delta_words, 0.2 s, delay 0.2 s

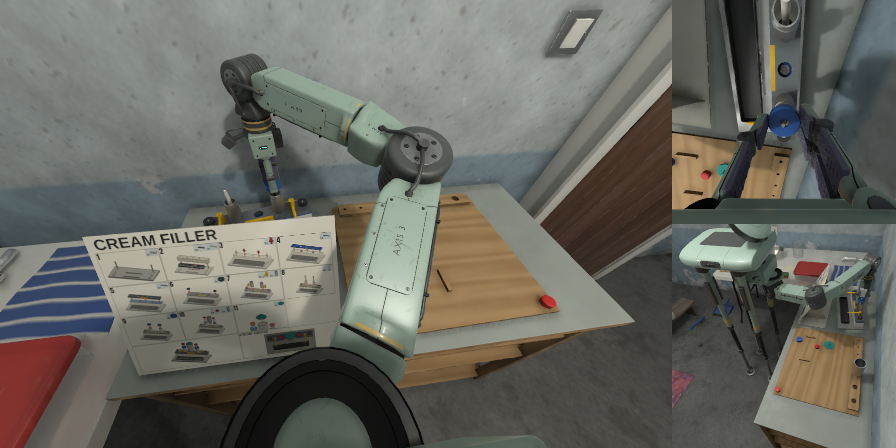R -174 381 514, 0 100 0, -31 0 95, 39. Base. Head -7 47. Camera 1341, 0 73 68, 100 0 0

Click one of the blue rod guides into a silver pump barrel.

R up 2 near 1 close 38 E501500
